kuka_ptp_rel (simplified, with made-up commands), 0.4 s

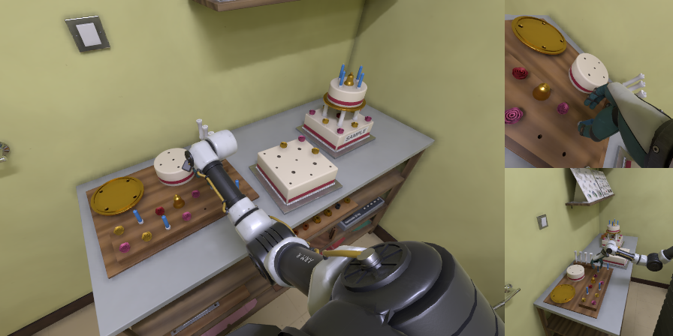R joints 32 12 76 14 -71 -5, 604 -316 105, 0 0 -100, 100 4 0, 39, tips 15 20 124, 24 74 126, 7 74 125, -10 40 66, -22 39 60. Torso joints 451. Base. Head -41 44. Camera 55 -58 717, 54 -47 -70, -66 -76 0

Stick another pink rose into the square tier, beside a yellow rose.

PTP_REL {A1 0.15, A2 -3.46, A3 -3.26, A4 -0.71, A5 2.83, A6 -3.97}
GRIP(38.9)
